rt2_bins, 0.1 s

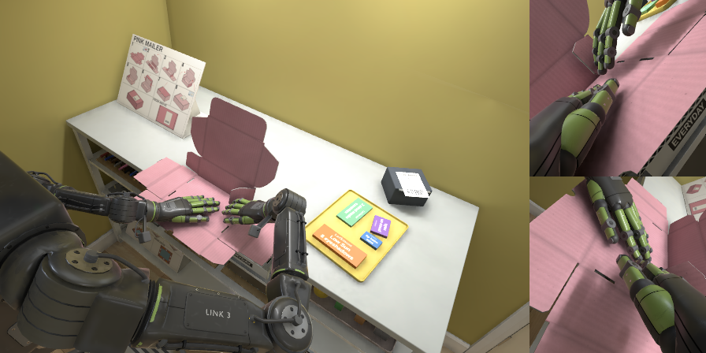R 477 -180 821, 1 2 -100, 11 99 2, 29, tips 56 104 74, 27 143 97, 5 153 102, -17 146 92, -39 122 87. L 414 -3 774, 32 -16 -93, -84 40 -36, 29, tips 55 -104 75, 27 -142 98, 4 -152 103, -18 -144 99, -39 -121 88. Base. Camera 6 -512 1565, 63 40 -67, 58 -81 7

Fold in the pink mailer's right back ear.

0 123 114 131 133 128 123 176 128 128 128 128 128 128 128 128 128 127 128 129 128 128 128 128 128 129 128 128 128 217 128 128 128 128 128 127 128 128 128 128 127 126 128 128 128 128 128 128
